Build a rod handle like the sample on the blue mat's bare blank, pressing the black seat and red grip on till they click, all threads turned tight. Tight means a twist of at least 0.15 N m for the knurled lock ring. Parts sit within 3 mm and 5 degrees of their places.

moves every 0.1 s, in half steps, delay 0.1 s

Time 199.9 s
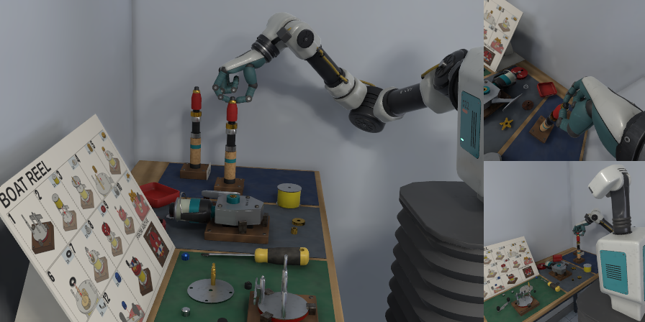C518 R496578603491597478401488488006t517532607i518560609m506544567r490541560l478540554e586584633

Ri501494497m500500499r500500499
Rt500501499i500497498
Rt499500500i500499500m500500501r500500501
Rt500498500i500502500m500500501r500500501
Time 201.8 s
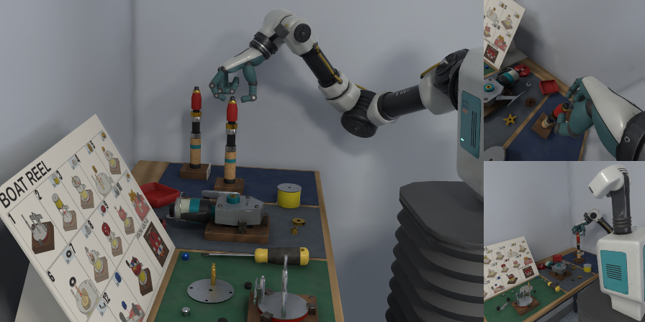C518 R497577602499598479401496485021t517522607i517572608m506544574r490540566l479539559e579586627

R550480461501468498500
R551474458500474500500
R546464460500488500500
R539456466500504500500
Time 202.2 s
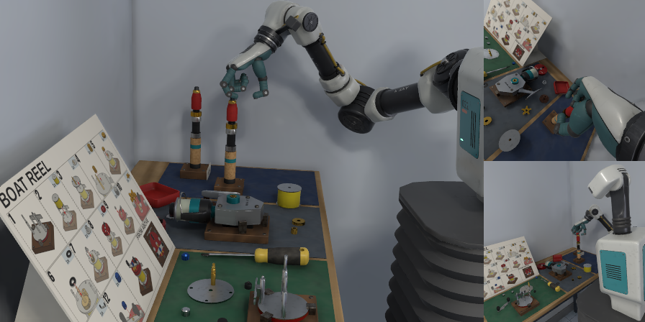C518 R506573595507598480406500467022t517522607i517573608m506544574r490540566l479539559e580582630

R534454471500522500500
R533460475498532500500
R535466475498530500500
R537472474500522500500
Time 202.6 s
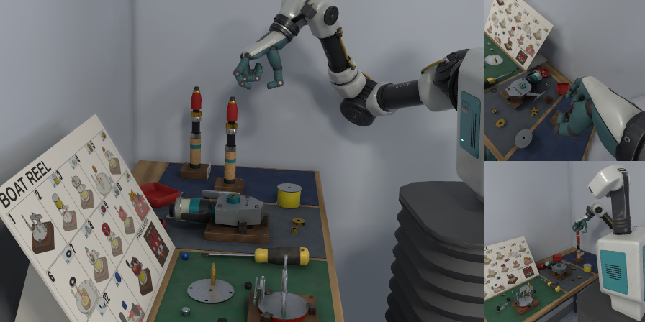C518 R513566590504598480403499477022t517522607i517573608m506544574r490540566l479539559e581578632

R535476475500512500500
R529480476500506498500
R517486485
hold
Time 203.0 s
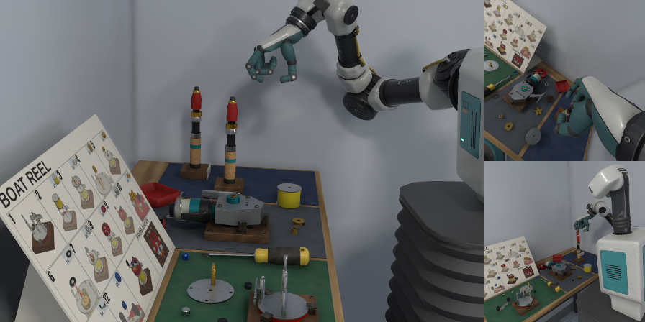C518 R519562586502598479401499488022t517522607i517573608m506544574r490540566l479539559e582575634

R501496496500500500500
hold
hold
hold
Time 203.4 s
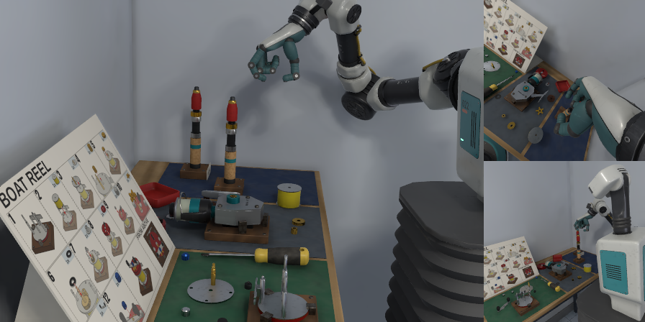C518 R520561585502598479401500488022t517522607i517573608m506544574r490540566l479539559e582575634

hold
hold
hold
hold
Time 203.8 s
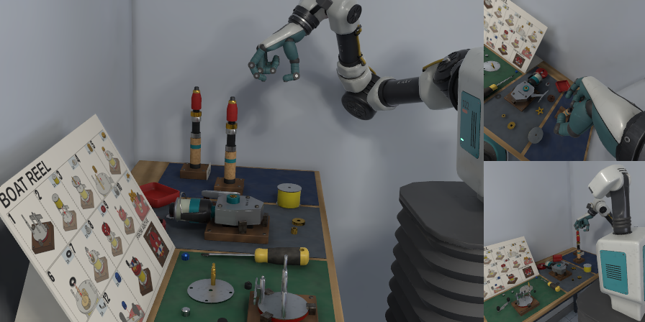C518 R520561585502598479401500488022t517522607i517573608m506544574r490540566l479539559e582575634

hold
hold
hold
hold
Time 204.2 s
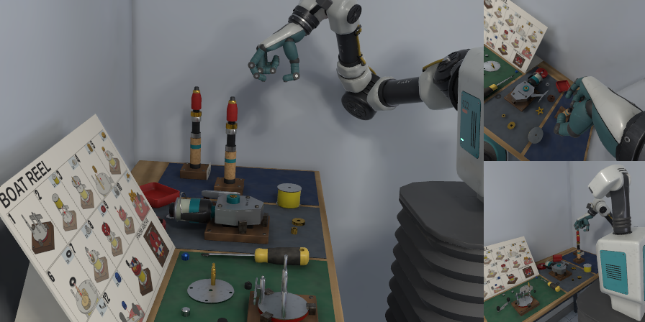C518 R520561585502598479401500488022t517522607i517573608m506544574r490540566l479539559e582575634

done
